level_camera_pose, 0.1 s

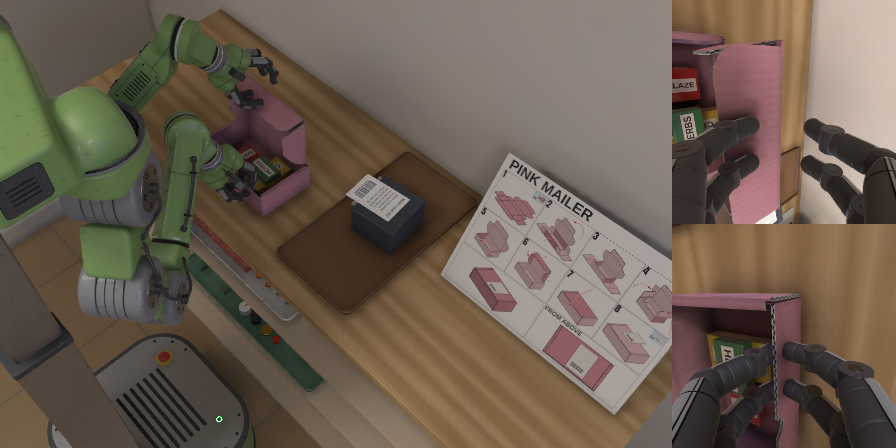R -208 1192 1005, 30 91 27, -67 40 -62, 0, tips 18 -8 146, 18 6 145, -18 5 146, -18 -9 146. L -162 1023 1142, 49 78 39, 58 -62 53, 36, tips 18 24 147, 18 -29 148, -18 -30 148, -18 23 147. Base. Camera 2110, 0 80 60, 100 0 0
R448798501530591527433540438000t500500500i500500500m500500500r500500500 L460756535549578539558438553036t500500500i500500500m500500500r500500500 B500500500

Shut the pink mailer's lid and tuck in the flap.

R448798501530591528433541438000t500515492i500481490m500477487r500523488 L459758535540586530564450558053t500503500i500486501m500496500r500503500
